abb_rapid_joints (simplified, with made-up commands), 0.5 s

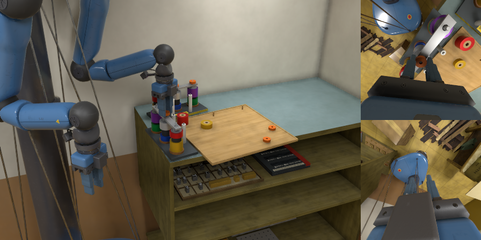R joints 9 -31 135 0 -104 0, 239 -239 124, 0 0 -100, -15 -99 0, 30. L joints 8 -25 135 0 -109 -29, 269 244 142, 0 0 -100, 35 94 0, 29. Torso joints 834. Base. Camera 790 -1033 808, -30 84 -46, 94 33 -1
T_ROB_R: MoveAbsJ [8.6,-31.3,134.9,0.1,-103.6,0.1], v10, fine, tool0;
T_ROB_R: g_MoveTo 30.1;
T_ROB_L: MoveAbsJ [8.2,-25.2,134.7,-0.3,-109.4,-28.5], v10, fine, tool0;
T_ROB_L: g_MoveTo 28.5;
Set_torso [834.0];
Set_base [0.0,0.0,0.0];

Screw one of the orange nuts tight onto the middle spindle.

T_ROB_R: MoveAbsJ [8.7,-31.2,134.9,0.1,-103.6,0.0], v10, fine, tool0;
T_ROB_L: MoveAbsJ [8.2,-25.1,134.4,0.1,-109.5,-90.0], v10, fine, tool0;
T_ROB_L: g_MoveTo 17.8;
Set_base [0.1,-0.1,0.0];
